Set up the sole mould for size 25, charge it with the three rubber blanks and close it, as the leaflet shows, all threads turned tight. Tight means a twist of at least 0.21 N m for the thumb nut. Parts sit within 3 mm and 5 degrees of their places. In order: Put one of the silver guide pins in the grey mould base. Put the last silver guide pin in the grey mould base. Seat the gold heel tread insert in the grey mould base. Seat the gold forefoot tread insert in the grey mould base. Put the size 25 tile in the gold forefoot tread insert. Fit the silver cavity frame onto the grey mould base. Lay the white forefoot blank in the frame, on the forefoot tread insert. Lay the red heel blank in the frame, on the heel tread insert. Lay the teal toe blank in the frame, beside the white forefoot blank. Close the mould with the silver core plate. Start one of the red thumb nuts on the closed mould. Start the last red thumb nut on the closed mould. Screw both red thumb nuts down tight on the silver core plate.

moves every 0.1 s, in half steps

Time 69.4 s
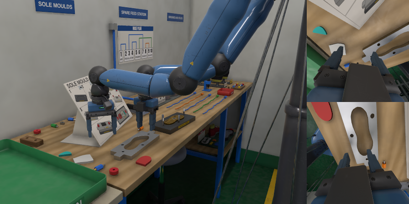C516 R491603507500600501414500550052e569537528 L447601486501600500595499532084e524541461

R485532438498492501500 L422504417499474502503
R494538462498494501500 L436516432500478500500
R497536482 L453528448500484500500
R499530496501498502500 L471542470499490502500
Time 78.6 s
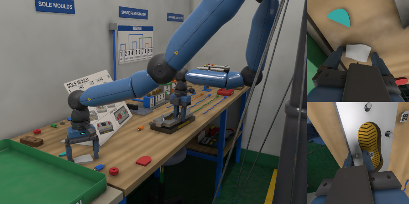C516 R533613566499600501420499559030e610551542 L434620471500600500588500547087e506531457

L501498498501500502471
hold
hold
hold
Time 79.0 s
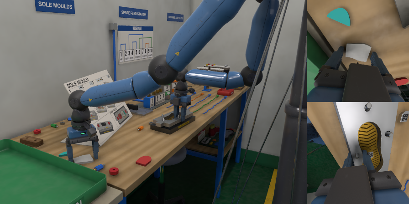C516 R533613566499600501420499559030e610551542 L434620471499600500588500547075e507532457

hold
hold
hold
hold
R500502500502500499510 L500498500500500500493
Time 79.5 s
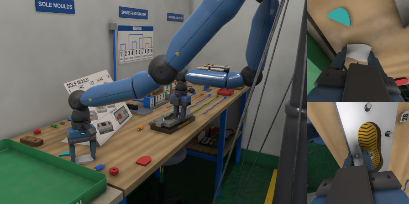C516 R533613566499600501420499559030e610551542 L434620471500600500588500547064e507532457

R500502500502500499508 L500498500500500500504
L500500500
hold
R502500499500500500500
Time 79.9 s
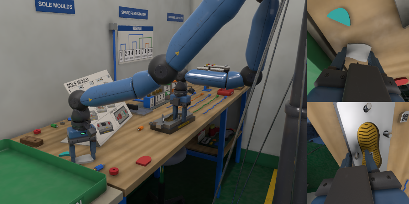C516 R533613566499600501420499559040e610551542 L434620471500600500588500547063e507532457

hold
R502494499 L502496499
R502486499 L502488499
R502472499 L500476500
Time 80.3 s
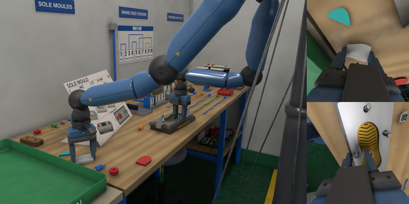C516 R533612566499600501420499559038e610551542 L434619471500600500588500547064e508532457

R502458499 L500460500
R502454501 L505450505
R507460502 L512442513500498500500
R523468510 L524444527499496498500
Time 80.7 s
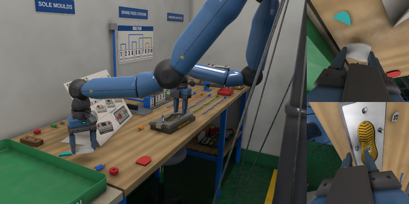C516 R534603566499600501420499559038e610551541 L435609473499600500588501548064e513536457

R545476521500502500500 L538452542499494498500
R571482533500504500500 L555466558500494500500
R594486543500506500500 L569480573500492500500
R603486545500506500500 L578492583500490500500
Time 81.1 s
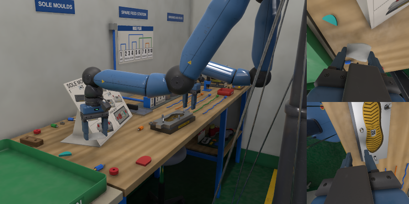C516 R549598573499600501421499562038e620551538 L446601485499600500585501552064e523541460

R596486543500506500500 L581498586500490500500
R578490535 L582500588499490498500
R552494525501502498500 L580500588501488498500
R529496515501502498500 L580502590502488499500
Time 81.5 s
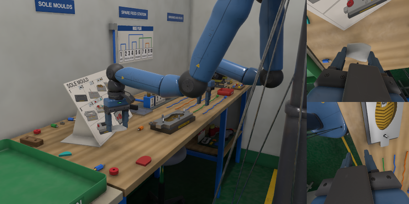C516 R566596581499600501423499564038e628550530 L464601504499600499580501559064e533545464

L582502590502490499500
L582500590500490500500
L581500588499490498500
L582498590502490499500
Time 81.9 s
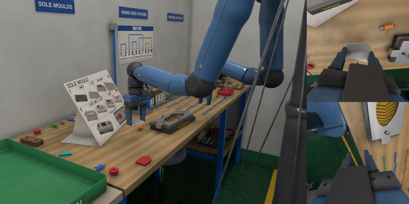C516 R567596581500600501424499564038e628550530 L482601524499600499575501566064e540545468

L582498590502488499500
L582500590502488499500
L582500590501490498500
L582500590499490498500
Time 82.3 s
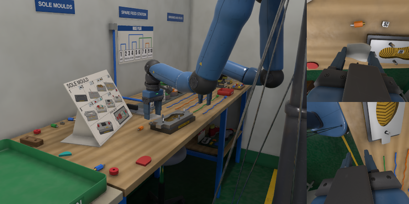C516 R567596581500600501424499564038e628550530 L501601544500600500569501572064e543544476

L581500588500490500500
L580498588502490499500
L577498585502490499500
L570500576502490499500
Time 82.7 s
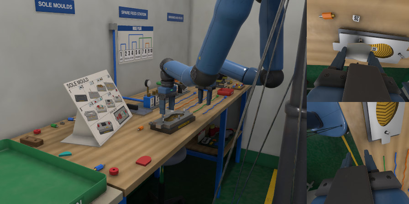C516 R567596581500600501424499564038e628550530 L519601563499600499563501577064e546539489

L558504563502492499500
L543508546500494500500
L529512532
L515516517502498499500
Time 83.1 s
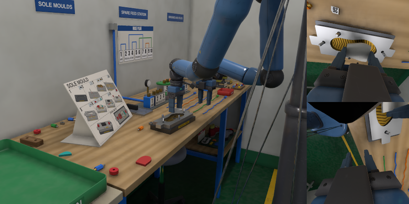C516 R567596581500600501424499564038e628550530 L529603574499600499560501580064e549534498

L504518507
L500516500
L499512498
L500510500
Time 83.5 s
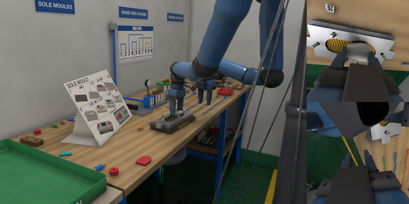C516 R567596581500600501424499564038e628550530 L530607575500600500559500581064e549533499

L500504500
hold
hold
hold
L499502498
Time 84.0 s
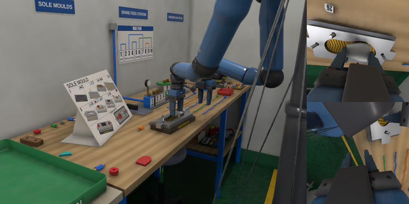C516 R567596581500600501424499564038e628550530 L530607575499600500559500581064e549533499

L501506496
L501508496
L500508500
L501506502
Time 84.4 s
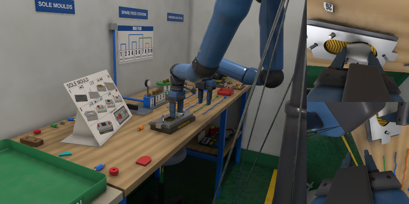C516 R567596581500600501424499564038e628550530 L530609575499600500559500581064e549533499

L500506500
L499508498
L500510500
L500508500
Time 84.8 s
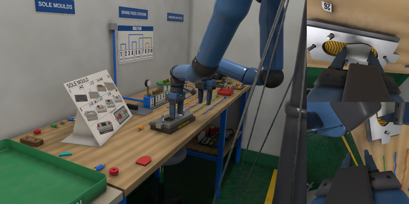C516 R567596581500600501424499564038e628550530 L530611575500600500559500581064e549533500

L500508500
L500508500
L500506500
L500504500
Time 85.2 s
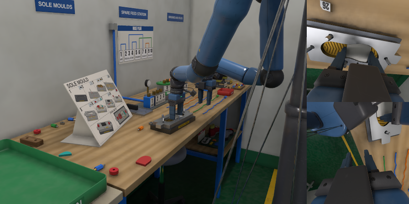C516 R567596581500600501424499564038e628550530 L530613575499600500559500581064e549532500

hold
L500502500498502501500
hold
hold
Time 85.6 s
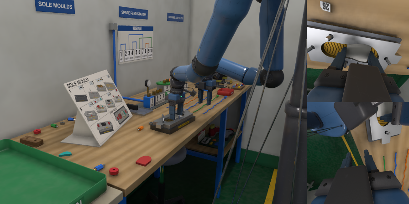C516 R567596581500600501424499564038e628550530 L530613575499600500560501580064e549532500

L500500500500500500500
hold
hold
hold
L500500500500500500510
L500500500500500500506
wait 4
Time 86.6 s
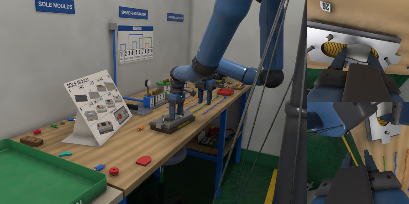C516 R567596581500600501424499564038e628550530 L530613575499600500560501580064e549532500

hold
hold
hold
L500494500
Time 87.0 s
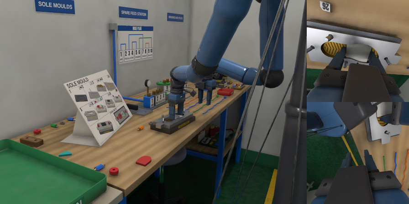C516 R567596581500600501424499564038e628550530 L530613575499600500560501580070e549532500

L502488499
L502480499
L499470498
L497462497
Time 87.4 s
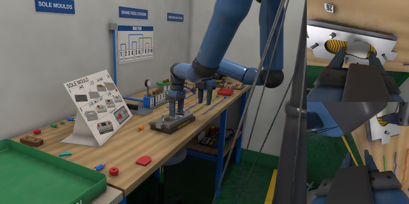C516 R567596581500600501424499564038e628550530 L530607575499600500560501580070e549533499

L495460495
L486462487
L474468474500500500503
L463476454
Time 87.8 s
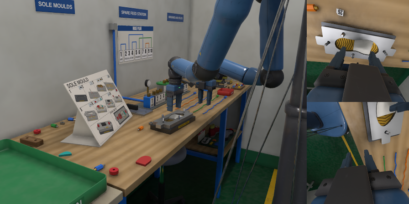C516 R567596582500600501424499564038e628550530 L525599571499600500560500580070e548536495

L454482438500498500505
L451490418
L449494402498498501507
L454498390498498501500
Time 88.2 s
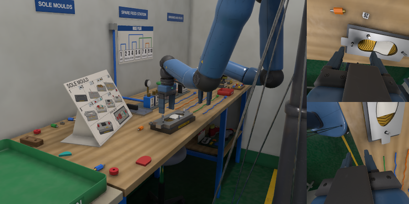C516 R567596581500600501424499564038e628550530 L514597551499600500559501581077e547543481

L459502387500498500500
L463504384499496498500
L465504383498496499505
L463506386498496501500
